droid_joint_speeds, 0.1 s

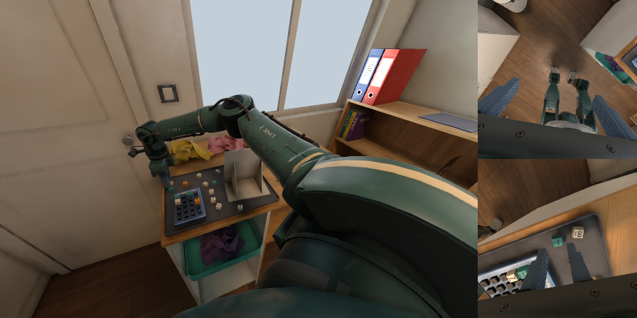R joints 96 25 -116 59 -73 73 -24, 596 -215 62, 0 0 -100, 82 -58 0, 30. L joints 138 42 -109 106 -53 95 -120, 380 170 335, 0 0 -100, 0 -100 0, 110. Torso joints 454. Base. Head -48 36. Camera 88 -65 497, 54 -60 -59, -74 -67 0

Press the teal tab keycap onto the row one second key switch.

[-0.01, -0.02, 0.01, -0.04, 0.02, 0.03, -0.02, 0.73, 0.00, 0.00, 0.00, 0.00, 0.00, 0.00, 0.01, 0.00, 0.000, 0.000, 0.000, 0.00, 0.00, 0.00]
